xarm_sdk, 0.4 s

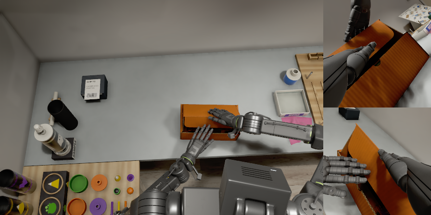R 443 -32 939, -19 23 -95, 87 49 -5, 25, tips 47 87 63, 22 121 81, 3 128 86, -15 123 80, -34 103 71. L 403 32 855, 55 -32 -77, -66 40 -64, 26, tips 47 -87 63, 22 -122 80, 3 -130 85, -14 -123 81, -33 -103 72. Base. Camera -1 148 2113, 42 6 -91, 4 -100 -5
right.set_servo_cartesian([442.8, -32.0, 939.1, -177.1, -17.1, 118.8])
right.set_gripper_position(263)
right.move_thumb(47.0, 87.2, 62.6)
right.move_index(22.3, 120.9, 80.8)
right.move_middle(3.4, 128.5, 86.1)
right.move_ring(-15.2, 123.3, 80.3)
right.move_little(-33.5, 103.2, 71.4)
left.set_servo_cartesian([403.4, 32.1, 855.4, -140.3, 0.6, -120.8])
left.set_gripper_position(274)
left.move_thumb(46.8, -87.1, 62.8)
left.move_index(22.3, -121.5, 80.4)
left.move_middle(3.3, -129.9, 84.8)
left.move_ring(-14.1, -122.8, 80.8)
left.move_little(-33.0, -102.8, 72.0)
base.move(0.0, 0.0, 0.0)

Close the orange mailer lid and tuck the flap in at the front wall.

right.set_servo_cartesian([438.9, -34.3, 932.3, -177.6, -17.0, 120.1])
right.set_gripper_position(248)
right.move_thumb(47.1, 86.7, 62.3)
right.move_index(23.2, 118.9, 82.9)
right.move_ring(-15.1, 123.5, 80.3)
right.move_little(-33.5, 103.6, 70.9)
left.set_servo_cartesian([400.6, 29.0, 842.6, -141.1, -0.1, -120.3])
left.set_gripper_position(275)
left.move_thumb(46.8, -87.0, 62.7)
left.move_index(22.2, -121.9, 80.6)
left.move_middle(3.2, -129.2, 85.7)
left.move_ring(-17.1, -118.8, 84.8)
left.move_little(-33.1, -103.5, 71.4)
base.move(-0.1, 0.0, 0.0)
